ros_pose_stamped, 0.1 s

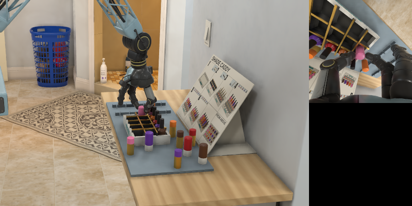R 684 -19 91, 14 12 -98, -41 91 5, 27, tips 0 -27 176, 30 94 176, 0 24 178, -30 95 176. Camera 105 -1649 738, 34 88 -34, 94 -35 4
pose: {position: {x: 0.6844, y: -0.0194, z: 0.0912}, orientation: {x: -0.209, y: 0.974, z: 0.044, w: 0.081}}
gripper: {position: 0.0273}
thumb: {thumb_x: 0.0000, thumb_y: -0.0268, thumb_z: 0.1757}
index: {index_x: 0.0303, index_y: 0.0942, index_z: 0.1762}
middle: {middle_x: 0.0000, middle_y: 0.0238, middle_z: 0.1779}
ring: {ring_x: -0.0303, ring_y: 0.0945, ring_z: 0.1763}

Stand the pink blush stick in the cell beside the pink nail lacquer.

pose: {position: {x: 0.6845, y: -0.0194, z: 0.0965}, orientation: {x: -0.209, y: 0.974, z: 0.044, w: 0.081}}
gripper: {position: 0.0346}
thumb: {thumb_x: 0.0000, thumb_y: -0.0299, thumb_z: 0.1757}
index: {index_x: 0.0303, index_y: 0.0944, index_z: 0.1767}
middle: {middle_x: 0.0000, middle_y: 0.0272, middle_z: 0.1779}
ring: {ring_x: -0.0303, ring_y: 0.0941, ring_z: 0.1765}
